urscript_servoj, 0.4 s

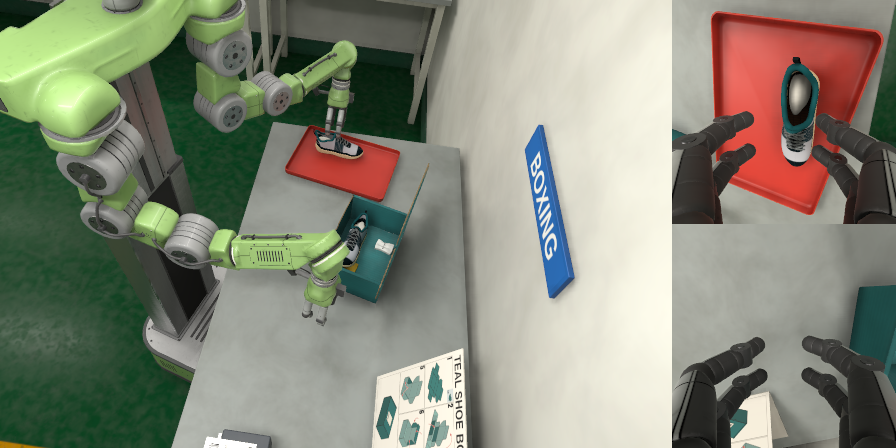R joints -12 -10 64 57 56 -143 -23, 499 -111 970, 0 0 -100, -1 100 0, 36, tips 18 -26 147, 18 26 147, -18 26 147, -18 -26 147. L joints 70 -8 71 32 60 -136 -94, 253 556 916, 6 -26 -96, -21 94 -26, 60, tips 18 38 147, 18 -38 147, -18 -38 147, -18 38 147. Torso joints 798. Base. Camera 667 -595 2014, -18 57 -80, 92 39 7
servoj([-0.2029, -0.1797, 1.1219, 0.9888, 0.9791, -2.4965, -0.4017]) # right
rq_move(183) # right
set_thumb([0.018, -0.026, 0.147]) # right
set_index([0.018, 0.026, 0.147]) # right
set_middle([-0.018, 0.026, 0.147]) # right
set_ring([-0.018, -0.026, 0.147]) # right
servoj([1.2145, -0.1407, 1.2368, 0.5506, 1.0457, -2.3775, -1.6436]) # left
rq_move(134) # left
set_thumb([0.018, 0.038, 0.147]) # left
set_index([0.018, -0.038, 0.147]) # left
set_middle([-0.018, -0.038, 0.147]) # left
set_ring([-0.018, 0.038, 0.147]) # left
set_torso([0.798])
set_base([0.000, 0.000, 0.0000])

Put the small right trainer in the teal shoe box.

rq_move(182) # right
servoj([1.2223, -0.0857, 1.0476, 0.5878, 0.9337, -2.2120, -1.7584]) # left
rq_move(125) # left
set_thumb([0.018, 0.040, 0.147]) # left
set_index([0.018, -0.040, 0.147]) # left
set_middle([-0.018, -0.040, 0.147]) # left
set_ring([-0.018, 0.041, 0.147]) # left
set_base([0.000, 0.000, -0.0001])
